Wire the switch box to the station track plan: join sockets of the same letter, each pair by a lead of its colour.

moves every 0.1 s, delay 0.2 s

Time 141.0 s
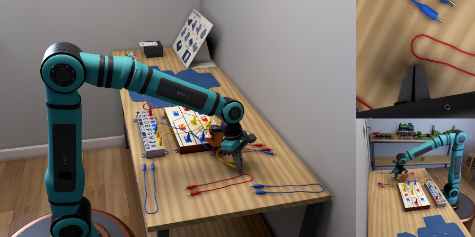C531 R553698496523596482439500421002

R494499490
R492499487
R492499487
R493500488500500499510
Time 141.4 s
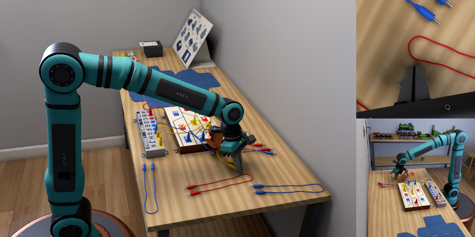C531 R553698495523596482439500420002

R495500492500500499508
hold
hold
R499497500
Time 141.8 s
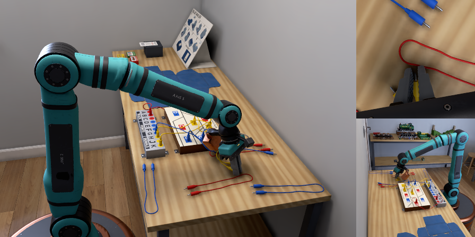C531 R551698491524596482439500420010

R497491504500497501500
R494483509500493501512
R487473518500484501500
R481467527500476501500
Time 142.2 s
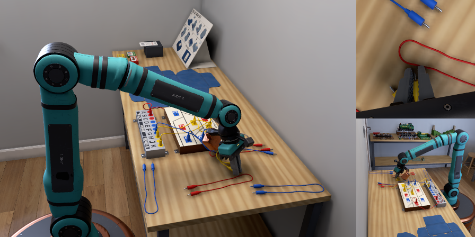C531 R550697491524596483440500420010

R476464534501470502500
R476466537501468503500
R480472532501473502500
R485480522501481502500
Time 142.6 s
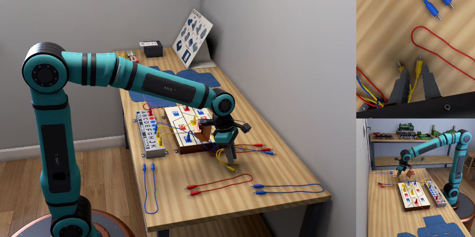C531 R545688500526596489462500408022

R491487513501489501500
hold
R498497502500498500500
hold
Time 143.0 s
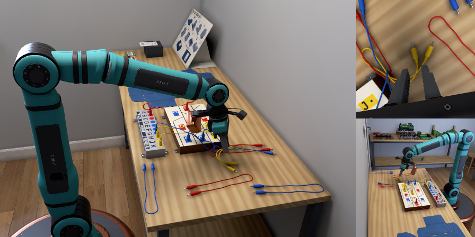C531 R541682507526597495482500402022

hold
hold
R501507498500500500493
R504515497
R507526496
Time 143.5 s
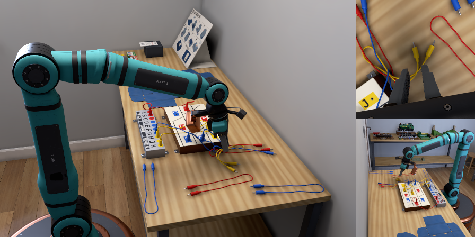C531 R541682507526597495483500402021

R509532496
R509534497500499500500
R508532498
R506525498
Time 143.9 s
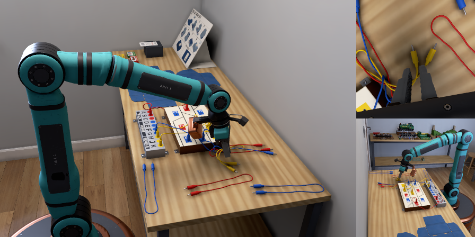C531 R543690506525597495483500402015

R504518499
R502510499
hold
hold
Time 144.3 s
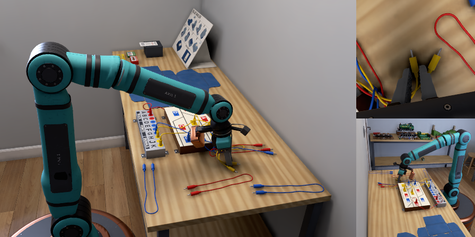C531 R545698505525597495484500401015

R499499500500500500485
hold
hold
hold
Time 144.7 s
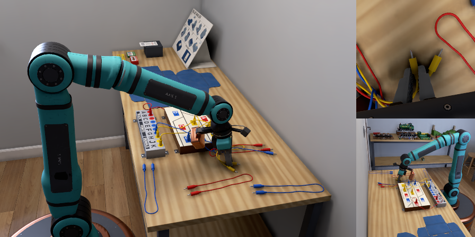C531 R546698505525597495484500401011

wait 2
R499491500
R499481500
R499465502
R498452504500502500500
R496444510501510503500
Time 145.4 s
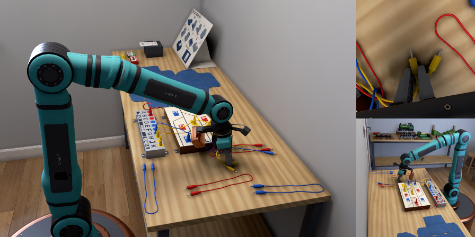C531 R546697505525597495484500401011

R493442515502520507500
R492449519504530511500
R492459520505536513500
R492469520507539513500
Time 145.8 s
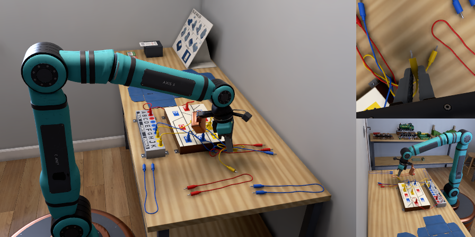C531 R545684507524597495479500402011

R492476520508540513500
R492480519510541512500
R493484518511541511500
R493487518513541510500
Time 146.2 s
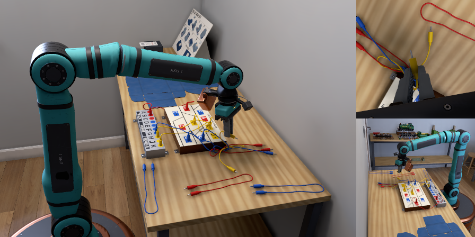C531 R543670514507600495440500420011

R493488518514541508500
R493490518515541507500
R493491517515541505500
R494493517515541503500
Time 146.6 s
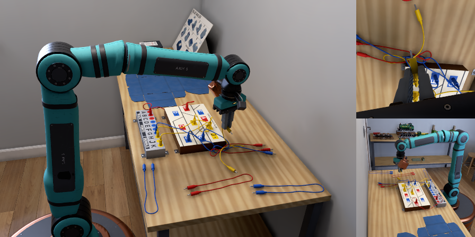C531 R541666520497600507411500454011

R494493517515540501500
R494495517516540500500
R494496516516541498500
R494497516516541496500
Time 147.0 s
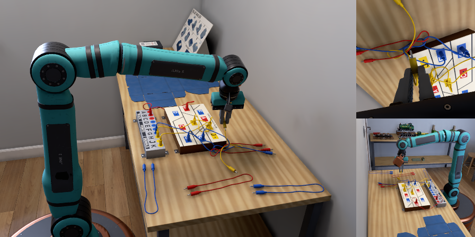C531 R539664525499597524400500496011

R494498516515541495500
R495499515514541493500
R495501515513541491500
R496503514512541489500
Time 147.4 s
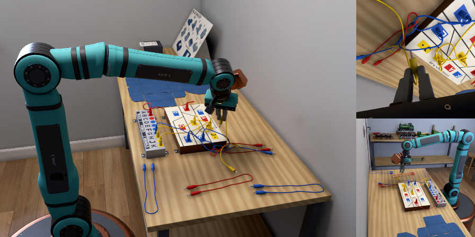C531 R538663530516592537408500539011

R496504513511540488500
R497507512510538488500
R497509510508534488500
R499512509507531489500
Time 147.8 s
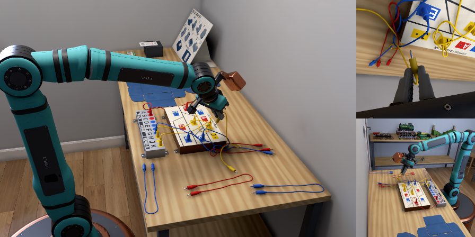C531 R537664534537585536429501571011

R500518507505528490500
R502523505504523491500
R504526502503516494500
R504525499502509496500
